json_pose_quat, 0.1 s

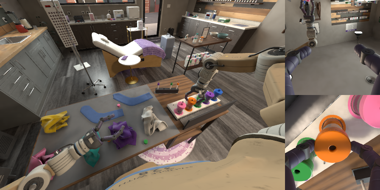R 374 -541 978, 1 -1 -100, 68 73 0, 51, tips 0 -34 146, 0 34 146. L 350 0 1079, 35 -94 0, 94 35 0, 70, tips 0 43 146, 0 -43 146. Base. Head -22 46. Camera 90 -32 1508, 64 -26 -72, -38 -93 0
{"right": {"position": [0.374, -0.541, 0.978], "rotation": [0.006, 0.364, 0.931, -0.004], "gripper": 0.051, "thumb": [0.000, -0.034, 0.146], "index": [0.000, 0.034, 0.146]}, "left": {"position": [0.350, 0.000, 1.079], "rotation": [0.581, 0.401, 0.582, -0.403], "gripper": 0.070, "thumb": [0.000, 0.043, 0.146], "index": [0.000, -0.043, 0.146]}, "base": [0.000, 0.000, 0.000], "head": [-0.385, 0.801]}

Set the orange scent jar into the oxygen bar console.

{"right": {"position": [0.373, -0.542, 0.968], "rotation": [0.007, 0.365, 0.931, -0.004], "gripper": 0.036, "thumb": [0.000, -0.003, 0.135], "index": [0.000, -0.009, 0.128]}, "left": {"position": [0.350, -0.001, 1.079], "rotation": [0.582, 0.401, 0.582, -0.403], "thumb": [0.000, 0.044, 0.146]}, "base": [0.000, 0.000, -0.001]}
